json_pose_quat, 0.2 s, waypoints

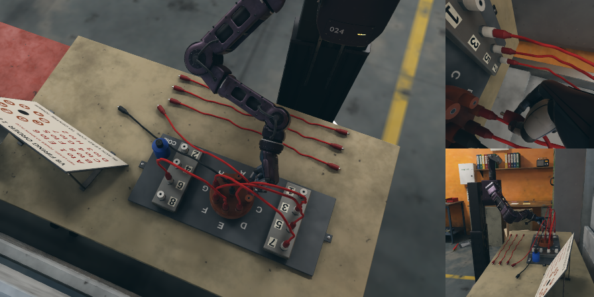R 507 -163 168, 57 -59 -57, 72 69 -1, 4, tips 12 27 104, 13 50 105, 5 37 53, -9 36 47, -18 35 43. Base. Camera 854 -160 1178, -40 -10 -91, -22 98 -1
{"arm": {"position": [0.507, -0.163, 0.168], "rotation": [0.424, 0.346, 0.817, -0.183], "gripper": 0.004, "thumb": [0.012, 0.027, 0.104], "index": [0.013, 0.050, 0.105], "middle": [0.005, 0.037, 0.053], "ring": [-0.009, 0.036, 0.047], "little": [-0.018, 0.035, 0.043]}, "base": [0.000, 0.000, 0.000]}

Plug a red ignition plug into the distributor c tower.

{"arm": {"rotation": [0.419, 0.351, 0.817, -0.182], "gripper": 0.000, "thumb": [0.016, 0.052, 0.093], "index": [0.018, 0.026, 0.094], "ring": [-0.009, 0.035, 0.047]}}
